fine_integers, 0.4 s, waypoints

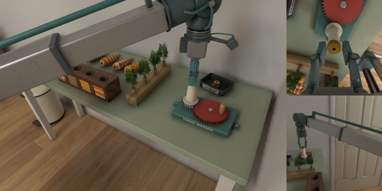R 710 -622 140, 0 0 -100, -94 -33 0, 34. Base. Camera 208 -781 492, 63 45 -63, 53 -84 -7
70967,-62207,14050,25657,-18122,-39,3385,0,0,0

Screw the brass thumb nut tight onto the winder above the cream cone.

70988,-62190,14029,27706,-14794,-37,3389,-23,0,0
